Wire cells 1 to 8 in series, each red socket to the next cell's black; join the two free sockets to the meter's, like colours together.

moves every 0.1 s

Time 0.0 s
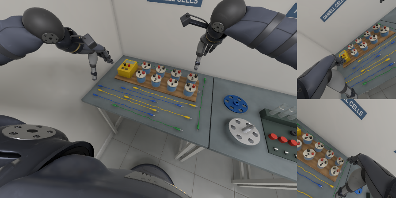C553 R557571362500600500534500594096t515488623i521606624m504606625r487607622l472604602e607535283 L453574348500600500466500406096t515512623i521394624m504394625r487393622l472396602e375541286

hold
Lm500502500
Li498500500m500519499r500511501l500502501
Li496500500m500544485r500542494l502524507
Li495500500m502554462r502563467l506554496
Lm502539457r503549448l507560468
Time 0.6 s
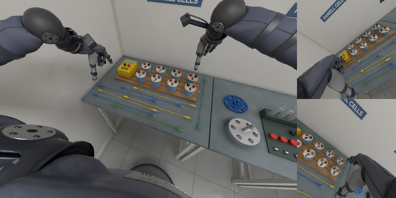C553 R557571362500600500534500594096t515488623i521606624m504606625r487607622l472604602e607535283 L453574348500600500466500406076t515512623i517395624m505448598r489451601l476439605e375541286

Li498500500m502516470l505537455
Ll501510466
Lm500501494
Lm500500496r500500498l500498495
Rm500498500 Lr500499496l501499497
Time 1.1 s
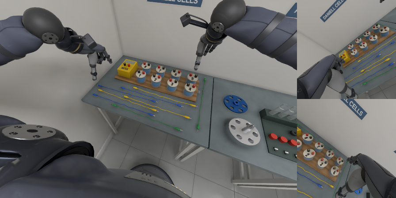C553 R557571362500600500534500594096t515488623i521606624m504606625r487607622l472604602e607535283 L453574348500600500466500406072t515512623i515394624m506456575r490460569l478461561e375541286

Ri498500500m500481499r500489501l500498501
Ri496500500m500456485r500458494l502476507 Lr500500498l500500499
Ri495500500m502446462r502437467l506446496 Lr500500499
Rm502461457r503451448l507440468
Ri498500500m502484470r502479458l505463455
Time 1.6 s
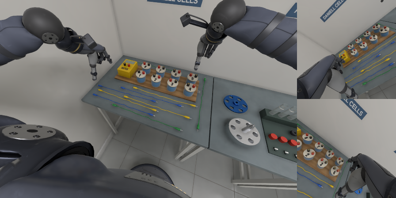C553 R557571362500600500534500594072t515488623i516604624m506545585r490540580l478540585e607535283 L453574348500600500466500406072t515512623i515394624m506456575r490460566l479461560e375541286

Rl501490466
Rm500499494
Rm500500496r500500498l500502495
Rm500500497r500500498l500501497
Rr500500498l501500498 L501503501
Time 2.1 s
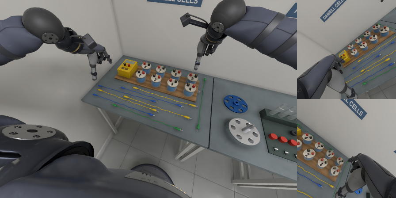C553 R557571362500600500534500594072t515488623i515606624m506544575r490539569l478539561e607535283 L453574348500600500466500406072t515512623i515394624m506456575r490460566l479461560e375541286

Rr500500498 L503508503
Rr500500498 L505513505499500500500
R500500500 L508517506
Rr500501499 L512521507499499500500e509535520
L517524507499499500500
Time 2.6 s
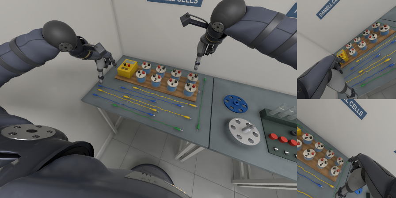C553 R557571362500600500534500594072t515488623i515606624m506544574r490540567l479539560e607535283 L457582351500600498466499406072t515512623i515394624m506456575r490460566l479461560e378552293

L522525507
L526527506499500500500
L531525504e530544525
L534523502500500501500e535544525
L536520499e536539522
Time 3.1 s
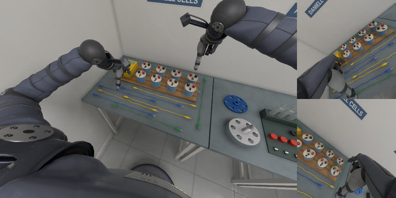C553 R557571362500600500534500594072t515488623i515606624m506544574r490540567l479539560e607535283 L473596354500600497466497406072t515512623i515394624m506456575r490460566l479461560e392575307

L537516497501500500500e538534519
L536512496e537530516
L533509495502501500500e534524513
L528506495e530518510
L521503495e524514507
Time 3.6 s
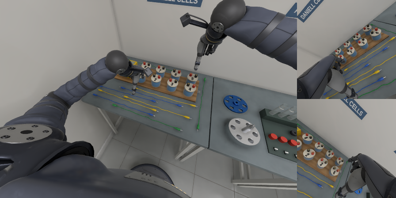C553 R557571362500600500534500594072t515488623i515606624m506544574r490540567l479539560e607535283 L490601352500600499466499406072t515512623i515394624m506456575r490460566l479461560e410590315

L514502496501500500500
L507501497
L503500499
hold
hold
hold
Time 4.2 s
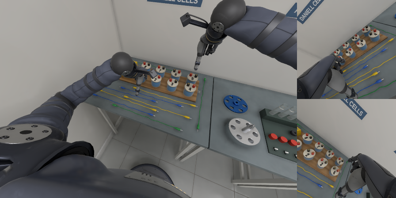C553 R557571362500600500534500594072t515488623i515606624m506544574r490540567l479539560e607535283 L493602351500600500466500406072t515512623i515394624m506456575r490460566l479461560e415592316

B502500506
B507500518
B513500533
R498501503 L498501502 B519501547
B523501558
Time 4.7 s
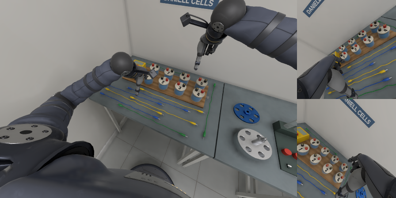C553 R557571362500600500534500594072t515488623i515606624m506544574r490540567l479539560e608535280 L493601351500600500466500406072t515512623i515394624m506456575r490460566l479461560e416592318

R497501503 L498501502 B527502566
B529502571
B529502574
L499500500 B529502572
B527502568
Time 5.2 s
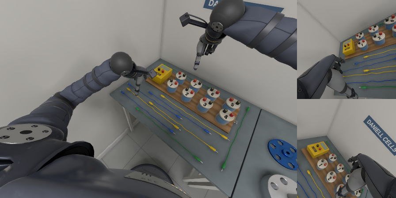C553 R556571362500600500534500594072t515488623i515606624m506544574r490540567l479539560e607535279 L493602351500600500466500406072t515512623i515394624m506456575r490460566l479461560e416592317

B525502561
B520501551
B516501538
R502499497 L501499497 B510501524
L502499497
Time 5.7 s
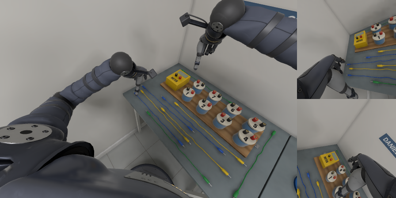C553 R557571362500600500534500594072t515488623i515606624m506544574r490540567l479539560e607535282 L493602351500600500466500406072t515512623i515394624m506456575r490460566l479461560e415592316

R503499497 L503499498 B502500496
B504500484
B507500472
B510500460
B513500450
